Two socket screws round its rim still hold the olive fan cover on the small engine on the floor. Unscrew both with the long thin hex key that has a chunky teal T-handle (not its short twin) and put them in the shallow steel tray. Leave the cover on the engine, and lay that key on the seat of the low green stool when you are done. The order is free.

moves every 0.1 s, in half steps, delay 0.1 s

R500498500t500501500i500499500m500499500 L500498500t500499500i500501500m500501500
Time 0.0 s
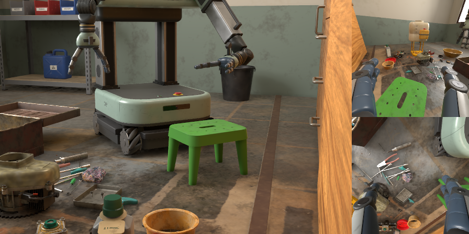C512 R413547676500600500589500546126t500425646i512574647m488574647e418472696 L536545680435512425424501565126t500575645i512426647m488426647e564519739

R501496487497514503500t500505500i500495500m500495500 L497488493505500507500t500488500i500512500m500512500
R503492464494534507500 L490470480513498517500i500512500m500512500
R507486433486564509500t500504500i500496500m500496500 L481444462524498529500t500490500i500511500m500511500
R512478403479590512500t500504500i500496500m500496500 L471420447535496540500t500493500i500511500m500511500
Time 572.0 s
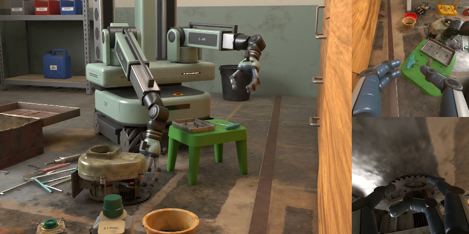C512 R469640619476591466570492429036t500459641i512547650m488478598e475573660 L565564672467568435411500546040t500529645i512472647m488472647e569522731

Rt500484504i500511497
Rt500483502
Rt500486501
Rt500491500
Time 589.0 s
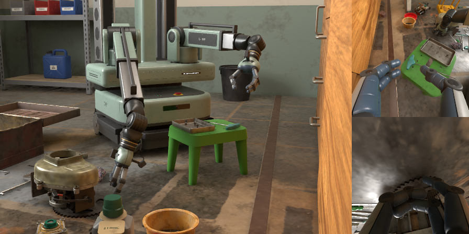C512 R443642596465590474533486407000t500518618i512533646m488483597e461577634 L565564672467568435411500546040t500529645i512472647m488472647e569522731

R501524497
R499522498
R496518500
R490512497
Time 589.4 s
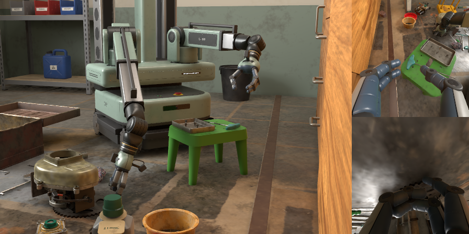C512 R443645595465590474533486407000t500518618i512533646m488483597e461580633 L565564672467568435411500546040t500529645i512472647m488472647e569522731

R483510496
R479510495i500500502
R474510495
R474510493i500500504
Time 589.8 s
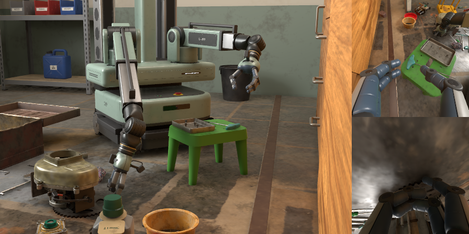C512 R442646594465590473534485407000t500518618i512532646m488483597e459580633 L565564672467568435411500546040t500529645i512472647m488472647e569522731

R469510491501504502500
R465512488498508501500
R456514485498510501500i500503503
R450514483498512501500i500506503 L500498500
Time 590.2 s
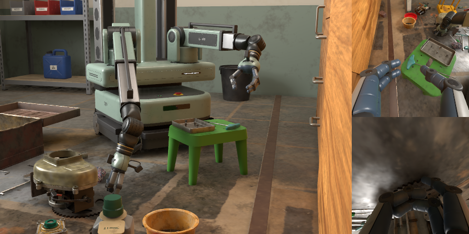C512 R440646593467590471533483407000t500518618i512530647m488483597e456580633 L565564672467568435411500546040t500529645i512472647m488472647e569522731

R449514483498514501500i500508503
R447514484496516500500i500510502
R447514484496516500500i500510502
R447514486496516500500i500508501
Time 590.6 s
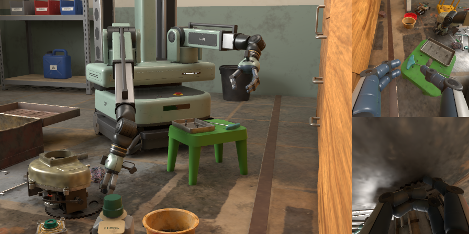C512 R435646591468590470529479407000t500518618i512537647m488483597e452581631 L565564672466568435411500546040t500529645i512472647m488472647e569522731

R448512488496516501500i500503501
R447510490496516501500i500496501
R448510492496516500500i500488500
R447508497496516500500i500487500 L499500498
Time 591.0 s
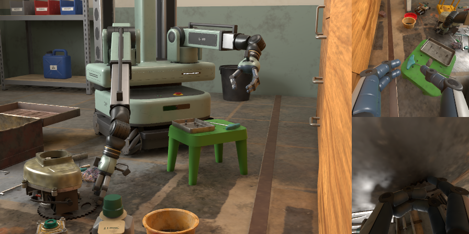C512 R429647589468589468524475406000t500518618i512544647m488483597e447582631 L565564672467568435411500546040t500529645i512472647m488472647e569522731

R446508499496516500500i500487500
R445508502496516500500i500488500
R452508503496516500500
R459508505i500489500
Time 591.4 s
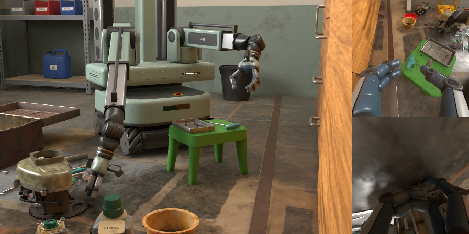C512 R423648588467588466519471406000t500518618i512543647m488483597e442582631 L564564672467568435411500546040t500529645i512472647m488472647e569522731

R465506503498512501500
hold
hold
hold
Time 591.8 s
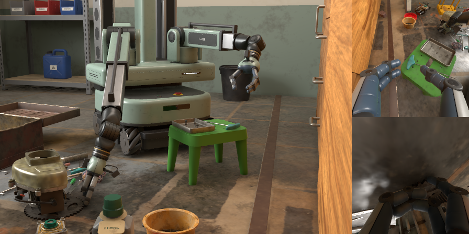C512 R421648588467588465517469406000t500518618i512542647m488483597e440583632 L565564672467568435411500546040t500529645i512472647m488472647e569522731

R494502500 L500498500
R504500499
R512494504507506502500
R517490511511506502500
R514486520516504502500
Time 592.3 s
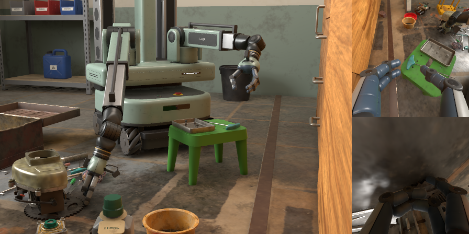C512 R422647588466588467515471406000t500518618i512539648m488483597e441583631 L564564672466568435411500546040t500529645i512472647m488472647e569522731

R504484526516502502500i500493500
R496488527516500502500i500494500
R490496523513500501500
R489504515
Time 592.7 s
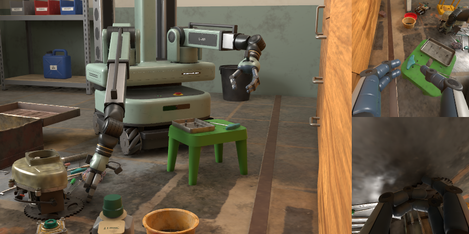C512 R422645593464590476515480403000t500518618i512531647m488483597e443579630 L565564672467568435411500546040t500529645i512472647m488472647e569522731

R490510506
R487510501503500501500
R483512496
R479512495
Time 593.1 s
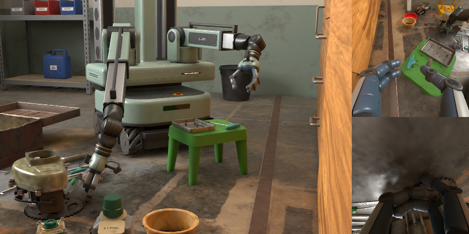C512 R422646594465591477515481403000t500518618i512531647m488483597e442580630 L565564672467568435411500546040t500529645i512472647m488472647e569521731

R474512495
R471512498
R467512502505504502500
R459510505
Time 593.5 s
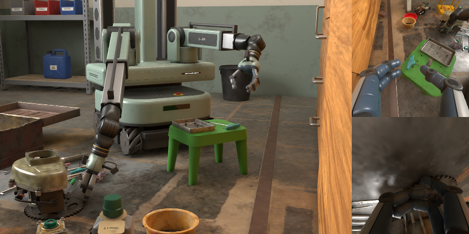C512 R420646593465591476516481403000t500518618i512529646m488483597e440580630 L565564672467568435411500546040t500529645i512472647m488472647e569522731

R450510509508506503500
R447510507508508503500
R446510510508508503500 L500500500
R446508510508510503500
